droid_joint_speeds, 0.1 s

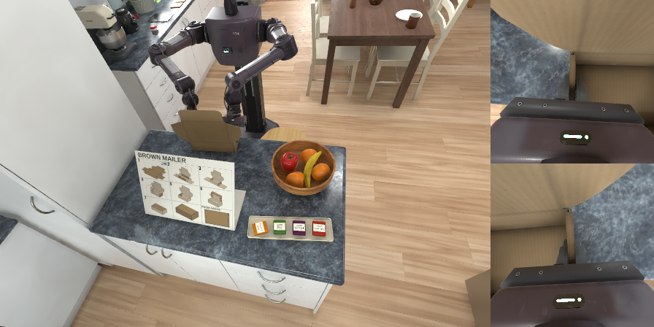R joints 96 26 -104 80 -61 -16 -41, 665 -113 930, 49 3 -87, 5 -100 0, 9. L joints 103 24 -111 83 -61 -13 -33, 659 112 948, 50 2 -86, -1 -100 -4, 10. Torso joints 706. Base. Camera 1482 476 1885, -57 -23 -79, -22 97 -13

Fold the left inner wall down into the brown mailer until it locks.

[-0.06, -0.60, 0.05, -0.52, -0.13, 0.02, 0.16, 0.92, 0.06, 0.34, -0.16, -0.03, 0.24, 0.14, -0.41, 0.93, 0.008, 0.000, 0.000, 0.00]
